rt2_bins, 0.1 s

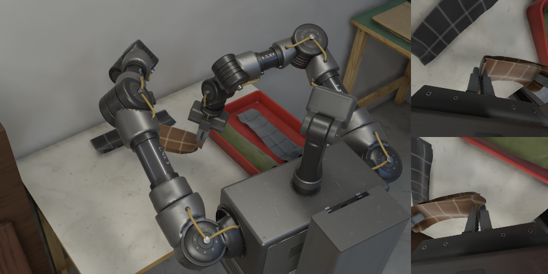R 490 27 129, 14 15 -98, -69 -70 -21, 6. L 621 163 129, -16 -16 -97, -68 -70 23, 6. Base. Camera -491 587 1212, 62 -37 -69, -48 -88 3

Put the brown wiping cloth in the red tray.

0 128 128 128 128 128 128 244 128 128 128 128 128 128 241 128 128 117
